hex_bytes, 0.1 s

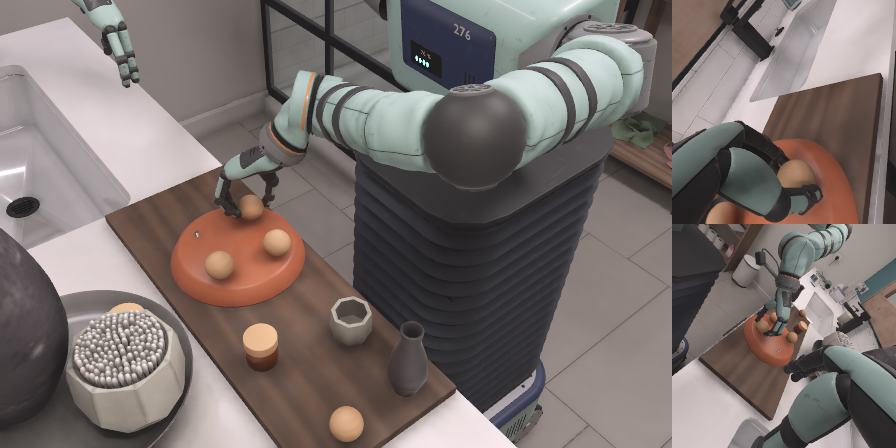R -318 499 891, 0 100 0, 55 0 -83, 81, tips 13 -10 103, 18 89 104, 3 90 105. L -121 634 724, 0 100 0, 100 0 4, 29, tips 25 -17 104, 14 -62 105, 2 -56 104. Base. Camera 696, 0 68 74, 100 0 0

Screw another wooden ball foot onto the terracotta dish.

8027F980180080080000080080080080080080080080080080B7F87DC8008008009E67F981B8028008008007FC7F4801800800800
